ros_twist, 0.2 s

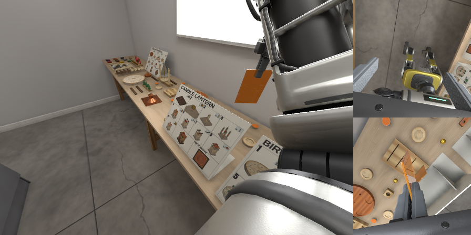R 317 -602 1197, 0 0 -100, -78 62 0, 3. L 306 152 1409, 0 0 -100, 0 -100 0, 110. Base. Head -35 40. Camera 110 -49 1371, 63 -44 -64, -57 -82 0

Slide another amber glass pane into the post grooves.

right_twist: {linear: {x: -0.189, y: -0.093, z: 0.063}, angular: {x: 0.01, y: 0.00, z: 0.95}}
right_gripper: {position: 0.000}
left_twist: {linear: {x: 0.000, y: 0.000, z: 0.000}, angular: {x: 0.00, y: 0.00, z: 0.00}}
left_gripper: {position: 0.110}
cmd_vel: {linear: {x: 0.000, y: 0.000}, angular: {z: 0.00}}
head: {pan: 0.00, tilt: 0.00}
